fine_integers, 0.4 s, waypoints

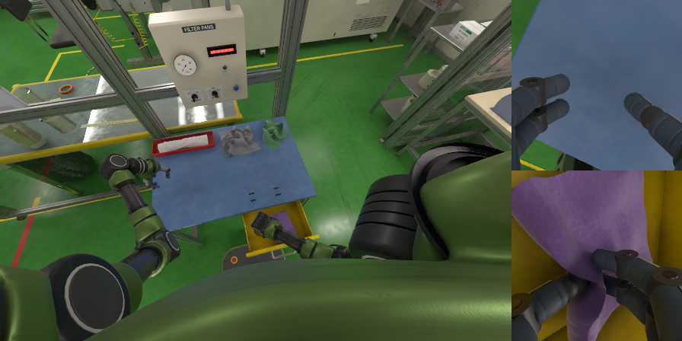R 235 -157 717, 0 -62 -79, 1 -79 62, 0, tips 0 -9 142, 12 4 144, -12 4 145. L 547 347 933, 0 0 -100, 50 -86 0, 45, tips 0 32 145, 12 -30 147, -12 -31 147. Base. Camera 95 -14 1709, 45 -11 -88, -23 -97 0
23451,-15728,71718,24781,94,27,0,0,-894,14240,1151,425,14413,-1151,367,14497,54687,34695,93256,30304,8166,58,4529,0,3191,14523,1151,-3046,14681,-1152,-3050,14665,0,0,0

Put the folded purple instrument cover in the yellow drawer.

23432,-13342,70859,24781,100,21,0,0,984,13222,1152,-1000,13659,-1151,-1301,13559,54669,34702,93263,30297,8164,51,4539,0,3199,14518,1151,-3057,14675,-1152,-3034,14658,-7,-13,-2
